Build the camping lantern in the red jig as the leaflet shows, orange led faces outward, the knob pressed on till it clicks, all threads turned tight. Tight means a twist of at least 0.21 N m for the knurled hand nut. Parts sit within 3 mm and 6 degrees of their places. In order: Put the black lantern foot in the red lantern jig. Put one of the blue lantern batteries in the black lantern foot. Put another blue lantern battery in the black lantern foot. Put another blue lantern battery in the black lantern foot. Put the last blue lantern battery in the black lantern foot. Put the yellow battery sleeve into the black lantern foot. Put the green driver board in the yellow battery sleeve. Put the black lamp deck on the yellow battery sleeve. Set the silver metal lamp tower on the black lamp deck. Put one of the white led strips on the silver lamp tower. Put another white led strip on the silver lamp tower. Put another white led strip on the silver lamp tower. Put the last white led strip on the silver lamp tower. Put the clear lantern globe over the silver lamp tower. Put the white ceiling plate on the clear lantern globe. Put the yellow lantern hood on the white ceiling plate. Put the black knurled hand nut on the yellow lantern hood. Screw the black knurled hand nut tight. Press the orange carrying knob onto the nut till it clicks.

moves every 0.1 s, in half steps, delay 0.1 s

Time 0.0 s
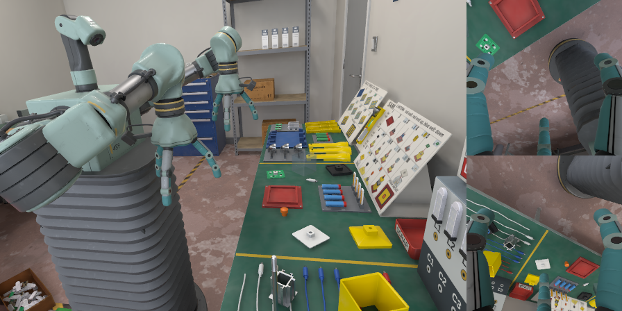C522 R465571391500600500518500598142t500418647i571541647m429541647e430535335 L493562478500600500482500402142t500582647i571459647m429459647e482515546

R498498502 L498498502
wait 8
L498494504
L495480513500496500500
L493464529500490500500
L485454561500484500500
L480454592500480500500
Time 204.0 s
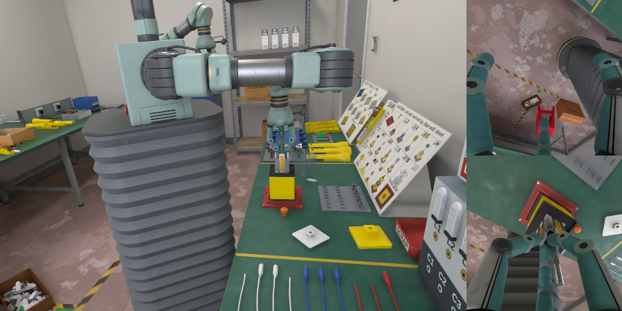C522 R534590479503600499483500401009t500487646i510507646m491507646e551521413 L466529599500600500576500435142t500582647i571459647m429459647e405503611

R498478498
R498452498m495501501
R498418498
R500394500502498500500t500497500i502501499m498501499
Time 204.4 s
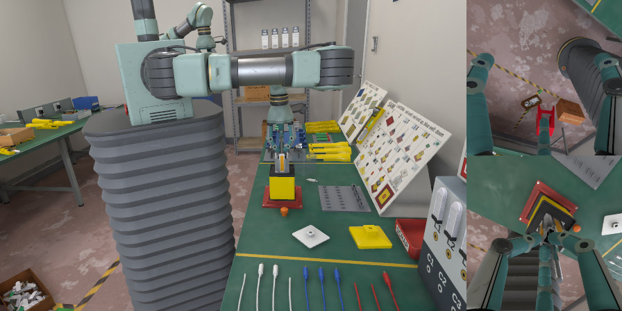C522 R534588479503600499483500401012t500487646i513508647m488508648e551520413 L466529599500600500576500435142t500582647i571459647m429459647e405503611

R512394521500486502500t500488500i508505499m492505499
R525408549500470502500t500480500i515509499m485508499
R545448587500458502500t500475500i521512500m479512500
R560488615500452502500t500473500i524514500m476514500
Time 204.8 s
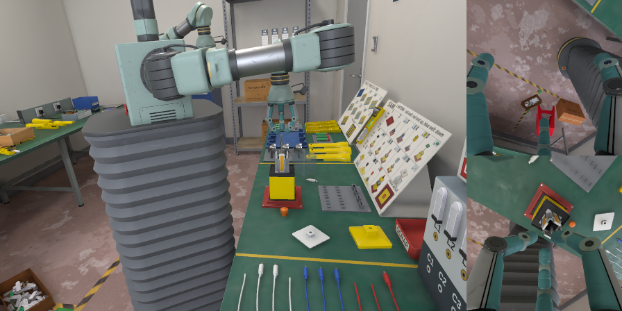C522 R535572482502600500490500401030t500477646i519512646m481512646e551508414 L466528599500600500576500435142t500582647i571459647m429459647e405503611

R569528630500452502500t500473500i525514500m475514500
R568548632500454502500t500482500
R567564628500456500500
R564574621502456500500
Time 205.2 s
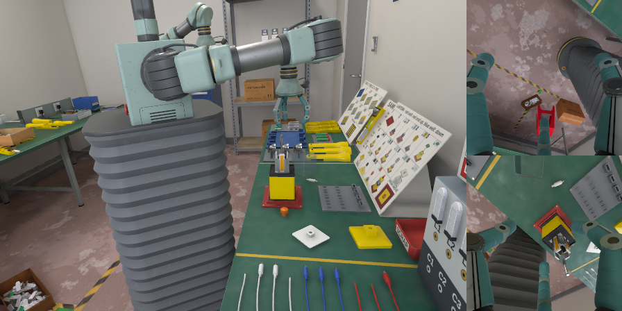C522 R546573503500600499517499401092t500445647i546527647m454527647e550507433 L467529599500600500576500435142t500582647i571459647m429459647e405503611

R558590613502458500500
R553604602502460500500
R544616581502464498500
R532618560502468498500
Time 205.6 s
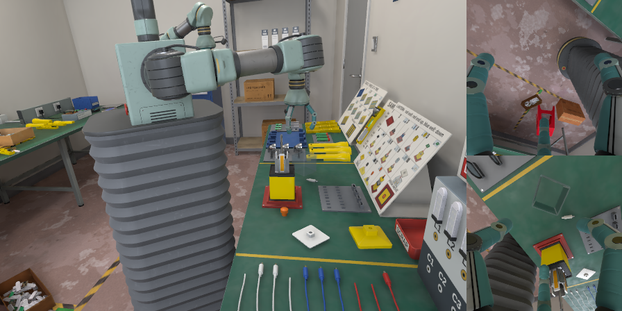C522 R556587523499600499540500408100t500442647i550529646m450529647e545516454 L466529599500600500576500435142t500582647i571459647m429459647e405503611

R518602534502476498500
R508580515502486498500
R502548502
hold
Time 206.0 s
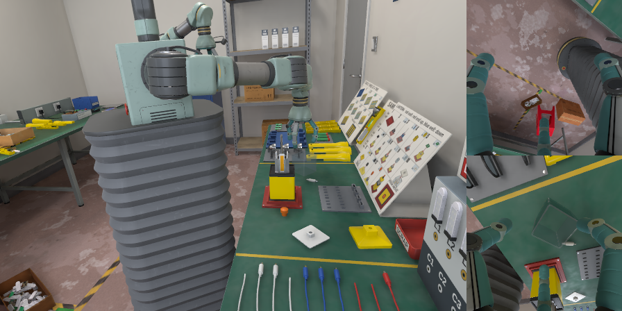C522 R560603531498600499553500415100t500442647i550529646m450529647e538528466 L466529599500600500576500435142t500582647i571459647m429459647e405503611

hold
hold
hold
R500514500
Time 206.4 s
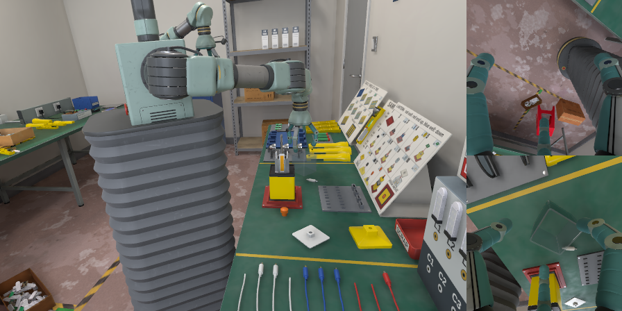C522 R560607532499600500554500416100t500442647i550529646m450529647e538530467 L466528599500600500576500435142t500582647i571459647m429459647e405503611

R500532502
R500550504500502498500
R498556502
R498550500
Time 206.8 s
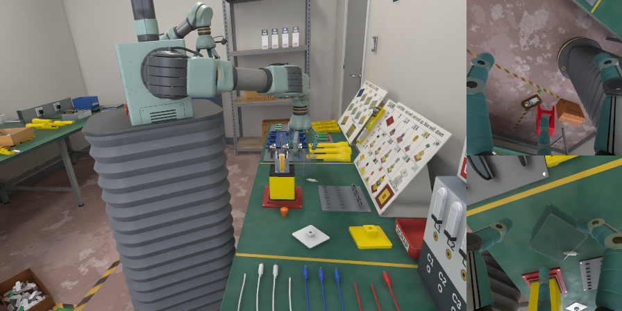C522 R561613533500600500554500416100t500442647i550529646m450529647e536533469 L466529599500600500576500435142t500582647i571459647m429459647e405503611

R498540498
R498522496
hold
R496500496
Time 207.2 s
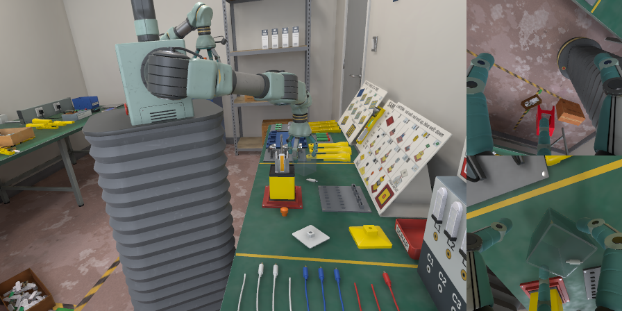C522 R561620533500600500553500415100t500442647i550529646m450529647e533539471 L466529599500600500576500435142t500582647i571459647m429459647e405503611

Rt500506500i496498500m504498500
Ri490494500m510494500
Rt500509500
Rt500501500i498498500m502499500
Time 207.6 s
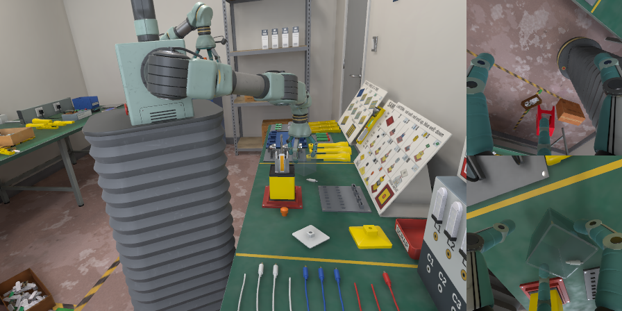C522 R561620533500600500553500415092t500447647i547527646m453527647e533539471 L466529599500600500576500435142t500582647i571459647m429459647e406503611

Rt500503500i495498500m505498500
Rt500504500i492496500m508496500
hold
Rt500508499i488494499m512494499
hold
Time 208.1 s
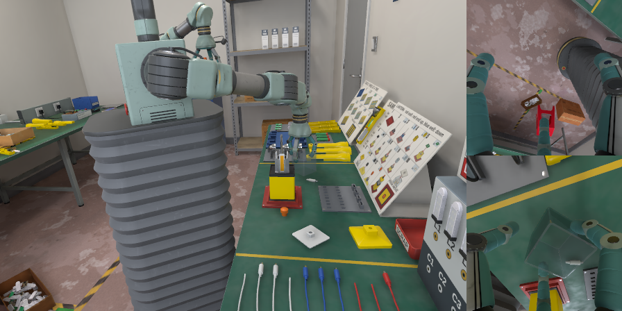C522 R561620533500600500553500415082t500453647i544523647m456523647e533539471 L466529599500600500576500435142t500582647i571459647m429459647e406503611

hold
Rt500497501i496501500m504502500
Ri495502500m505502500
Rm506502500
Rt500498500i493502499m507502499
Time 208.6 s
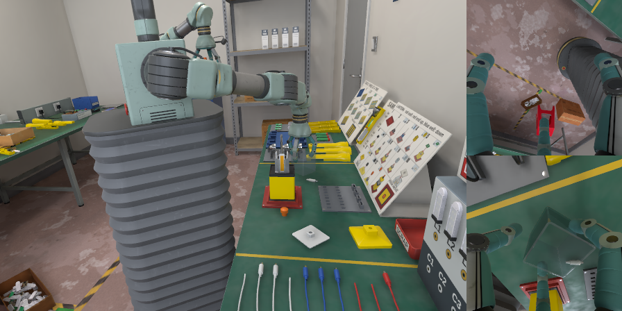C522 R561620533500600500553500415079t500456647i544522647m456522647e533539471 L466529599500600500576500435142t500582647i571459647m429459647e405503611

Ri492501499m508501499
hold
Ri491500500m509500500
Ri490500499m510500499
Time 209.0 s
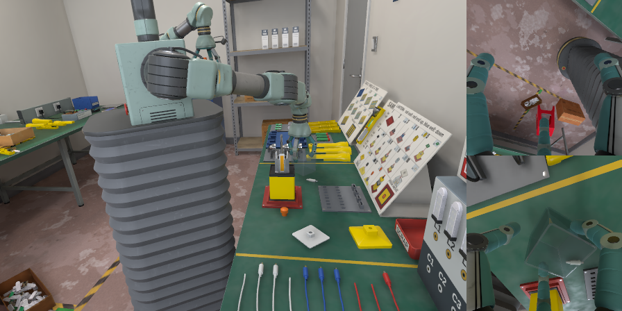C522 R560620533500600500553500416081t500454647i544524647m456524647e533539471 L466529599500600500576500435142t500582647i571459647m429459647e405503611

Ri489500499m511499499
hold
Ri488499499m512499499
Ri487499499m513499499
Rm514498499
Ri486498499
Ri485498499m515498499
hold
R497486494i484498499m516498499
R497466494i483498498m517498498
R495432489500504500500i483497498m517497498
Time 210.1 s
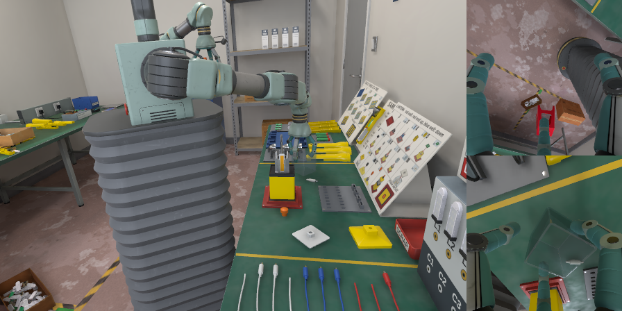C522 R560620533500600500553500415081t500454647i543524647m457524647e533539471 L466529599500600500576500435142t500582647i571459647m429459647e406503611

R493400487500508500500i482497498m518497498
R488372479500514500500m519497497e536424460
R483358468500518500500i481497497
R475352453500522502500i480496497m520496497
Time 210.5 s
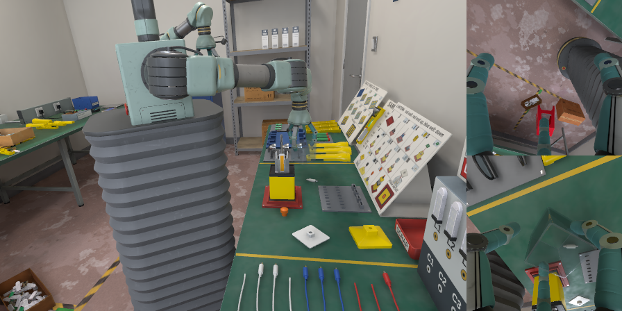C522 R560607531500600500550500414081t500454647i543524647m457524647e539529466 L466529599500600500576500435142t500582647i571459647m429459647e406503611

R468356440500526502500
R461362428500528502500i479496497m521496497
R455370415498530502500i478496497
R448380404498532502500i478496496m522496496
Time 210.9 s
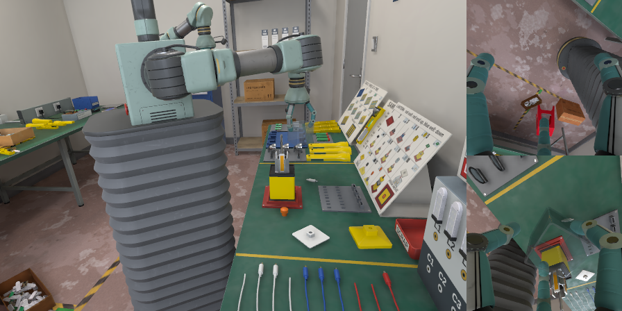C522 R555580521500600500536500407081t500454647i543524647m457524647e545514453 L466529599500600500576500435142t500582647i571459647m429459647e405503611

R443390393498536502500i477495496
R440404387498538502500m523496496
R436416379498540502500i476495496m524496496
R433434374498544502500m524495495
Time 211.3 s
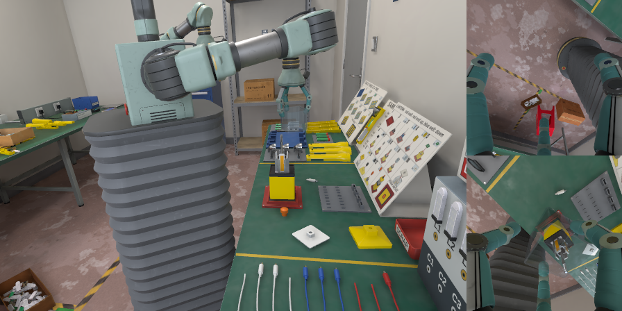C522 R546563504500600500517500401080t500454647i543524647m457524647e549501436 L466529599500600500576500435142t500582647i571459647m429459647e405503611

R431452370498548502500i475495495m525495495
R440486387496546502500i474495495
R458522419496538502500m525495495
R475554455498526502500i473495495m526495495
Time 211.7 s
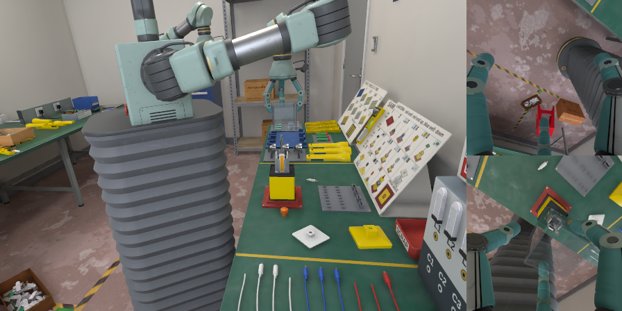C522 R536556484500600499491499400080t500454647i543524647m457523647e549496417 L466528599500600500576500435142t500582647i571459647m429459647e405503611

R488568481
R495572493i472495494m527495494
R498572496
R498570498i471495494m528495494e508558505
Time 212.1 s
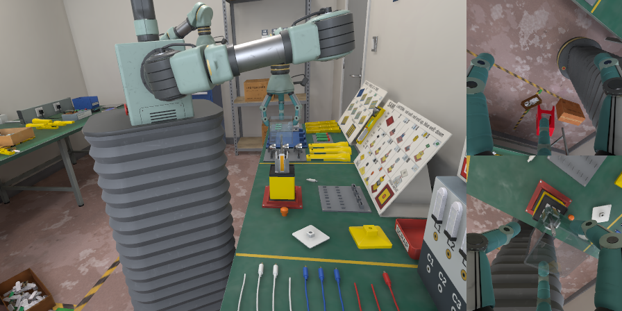C522 R534567481500600498482498402080t500454647i543524647m457523647e550504413 L467529599500600500576500435142t500582647i571459647m429459647e405503611

R498570496i471495493
R498570496i470495493m529495494
R498572498
R498568498i469495493m530495494
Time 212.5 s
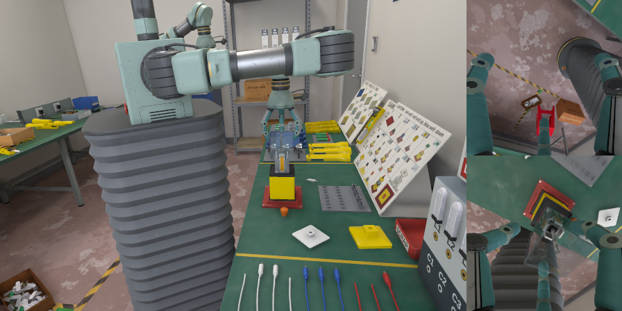C522 R534579481499600498482498402080t500454647i543523647m457523646e551513414 L466529599500600500576500435142t500582647i571459647m429459647e405503611

R498558498m531495493
R498542498i468494492
hold
R498508498i467494492m532495493
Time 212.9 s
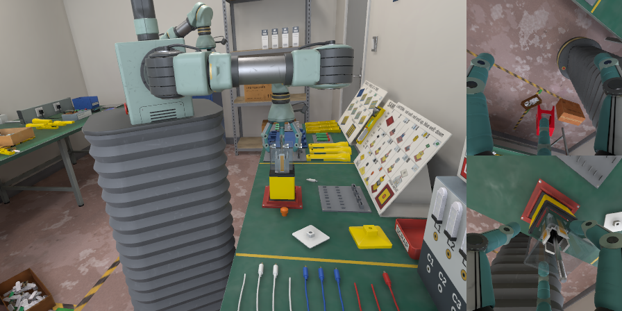C522 R534589481499600498482498402080t500454647i543523647m457523646e552520414 L466529599500600500576500435142t500582647i571459647m429459647e405503611

hold
Ri466494492m533495492
hold
Ri465494491m534495492
hold
Rm535495492
Ri464494491m535495491
Rm536495491
Ri463494490
Rm537494491
Ri462494490
Rm537494490
R498498498i461493489m538494490
R498502498498498500500
R498506498496496500500m539494490
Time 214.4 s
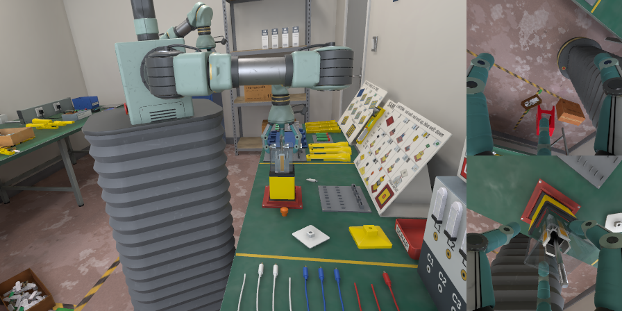C522 R534590481500600498482498402080t500454647i543523646m457523646e551521414 L466529599500600500576500435142t500582647i571459647m429459647e405503611

R498510498i460493489
R500512498i460493488m540494489
R498514498i459493488
R498514498
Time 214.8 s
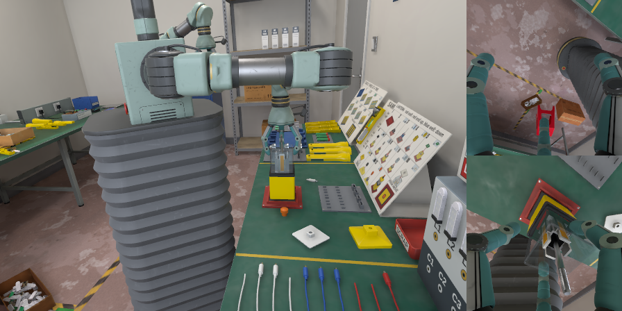C522 R534592481500600497484497401080t500454647i543523646m457523646e552521416 L466529599500600500576500435142t500582647i571459647m429459647e405503611

R498510498m541494489
Ri458493487m541494488
Rm542494488
Ri457493487
hold
Rm543493487
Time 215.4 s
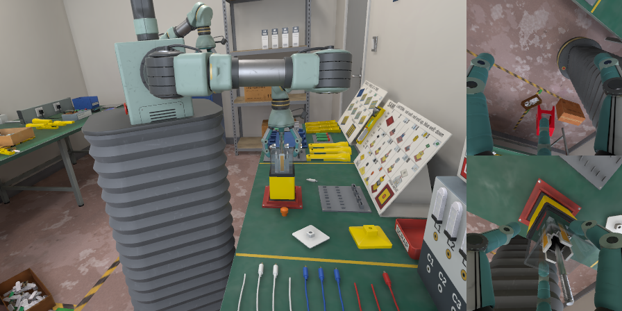C522 R534593481500600496484496401080t500454647i542523646m457523646e551523416 L466529599500600500576500435142t500582647i571459647m429459647e405503611

Rt500494500i461496489m539497490
Rt500490500i464498491m535499492
Ri465499492m534500493
Ri466500493m533500493
Ri467500493m533501493
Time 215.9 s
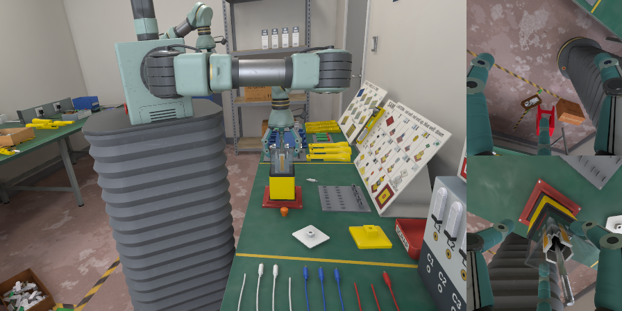C522 R534593481500600496484496401087t500445647i542525647m457525647e551522416 L466529599500600500576500435142t500582647i571459647m429459647e405503611

Ri468500493m532501493
Ri469500494m531501494
Ri471500494m530501494
Ri472500494m529500495
Ri473500495m528500495
Ri473499495m526500495
Ri474499496m525500496
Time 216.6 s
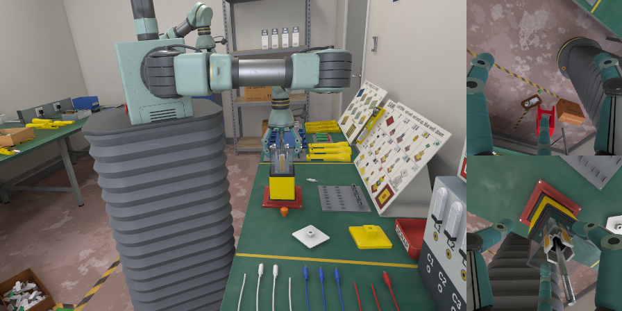C522 R534593481500600497484497401089t500444647i543528647m457528647e551522416 L466529599500600500576500435142t500582647i571459647m429459647e405503611

Ri475499496m524501496
Ri476499496m523501497
Ri477499496m522501497
Ri479500497m521501497
Ri480500497m520501497
Ri481500497m519501498
Ri482500498m518501498
Ri483500498m517501498
Rm516501498
Ri485500499m515501499
Rm514501499
Ri487500499m513501499
Rm512501499
Ri488500499m511501499
Ri489500499m510501499
Ri491500500m509501500
hold
Ri493500500m508501500
Ri493500500m507501500
Ri494500500m506501500
Ri495500500m505501500
Ri496500500m504501500
Ri497500500m503501500
Ri498500500m502501500
hold
Ri499501500m501501500
Ri500501500m500501500
hold
Ri501501500m499501501
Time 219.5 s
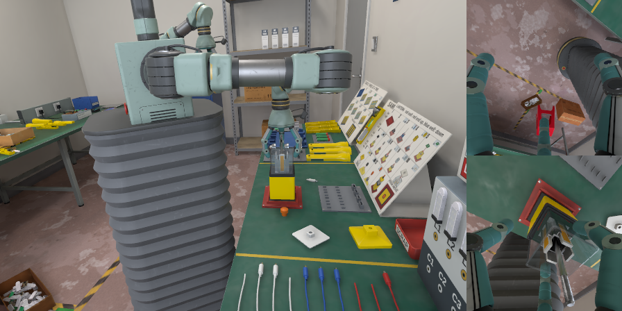C522 R534593481500600496484496401092t500444647i545528647m455528647e551523416 L466529599500600500576500435142t500582647i571459647m429459647e405503611

Rm498501501
Ri501501500
Ri502500500m498499500
Rm498499499
Ri502500500
hold
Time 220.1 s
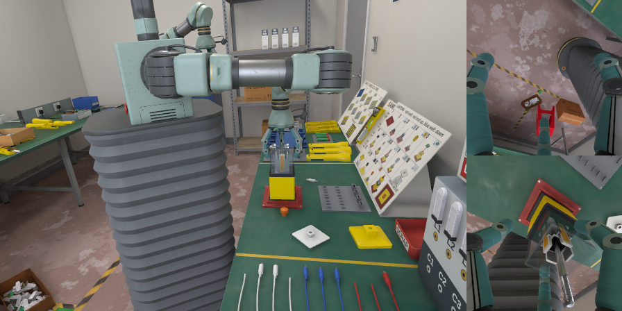C522 R534594481500600497484497401095t500444647i547528647m452528647e551523416 L466529599500600500576500435142t500582647i571459647m429459647e405503611

Ri501500500
hold
R498482498
R498458498
R498426498
R500400498t500501500i499499500m501499500
